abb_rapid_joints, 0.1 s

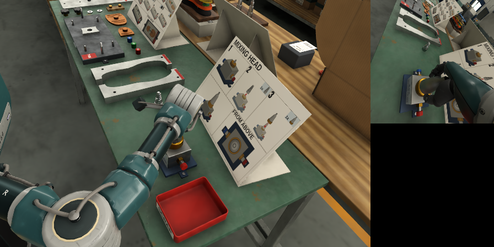R joints 95 38 -89 92 109 -60 -25, 554 -11 123, 0 0 -100, 24 97 0, 48, tips 15 15 124, 24 78 125, 7 78 125, -10 40 66, -22 40 59. Torso joints 573. Camera 421 -574 723, 20 69 -70, 98 -21 7
MoveAbsJ [95.0,38.2,-89.1,92.4,108.7,-59.9,-25.4], vmax, fine, tool0;
g_MoveTo 47.5;
Set_thumb [15.4,15.2,124.4];
Set_index [23.7,77.6,125.1];
Set_middle [6.7,77.8,124.9];
Set_ring [-10.1,40.3,65.7];
Set_little [-21.6,39.5,59.3];
Set_torso [573.1];

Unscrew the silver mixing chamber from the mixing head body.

MoveAbsJ [100.4,40.3,-96.5,101.4,92.2,-51.9,8.8], vmax, fine, tool0;
g_MoveTo 47.8;
Set_thumb [15.6,14.5,124.4];
Set_index [23.9,78.2,125.0];
Set_middle [6.7,78.5,124.8];
Set_little [-21.4,39.5,59.5];
Set_torso [576.8];
